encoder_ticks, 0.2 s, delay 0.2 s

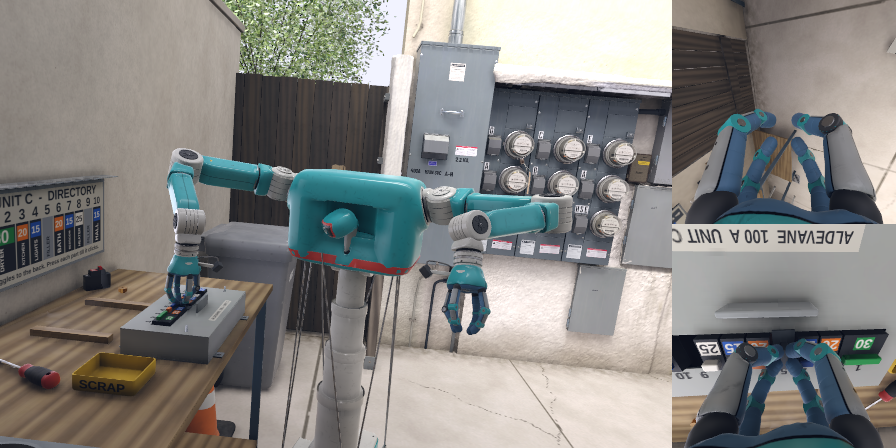R joints 84 67 -99 100 -89 63 -102, 474 -328 89, 7 -3 -100, 88 -48 8, 7, tips 0 -9 121, 11 0 122, 0 11 122, -11 0 122. L joints 67 82 -67 113 -109 71 -70, 499 392 186, 42 10 -90, -44 -84 -30, 27, tips 0 21 123, 21 0 123, 0 -20 123, -21 0 123. Torso joints 502. Base. Camera 1395 398 521, -93 -32 -17, -33 94 9
3007,2810,921,3186,1033,2762,888,7,0,-9,121,11,0,122,0,11,122,-11,0,122,2808,2981,1290,3330,804,2851,1252,27,0,21,123,21,0,123,0,-20,123,-21,0,123,502,0,0,2048

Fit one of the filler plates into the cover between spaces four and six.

2996,2805,919,3176,1040,2755,877,0,0,19,97,-27,0,83,0,-28,82,27,0,83,2811,2978,1290,3326,805,2854,1250,28,0,21,123,21,0,123,0,-20,123,-21,0,123,501,0,0,2048
